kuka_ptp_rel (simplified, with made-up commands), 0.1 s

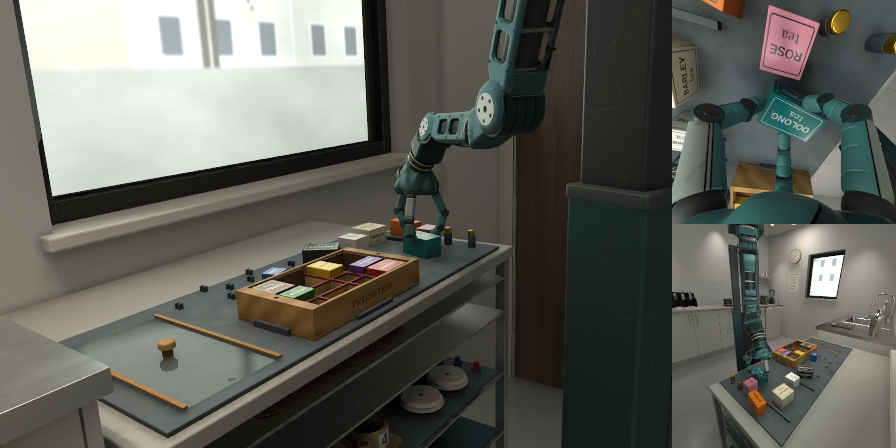R joints 9 11 76 16 -50 155, 505 -45 53, 0 0 -100, -99 -17 0, 50, tips 0 -33 151, 29 17 152, -29 17 152. Torso joints 827. Base. Camera -572 655 381, 88 -41 -22, -43 -90 -6

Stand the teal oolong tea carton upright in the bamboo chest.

PTP_REL {A1 0.00, A2 -0.07, A3 0.39, A4 -0.07, A5 -0.31, A6 0.11}
GRIP(34.7)
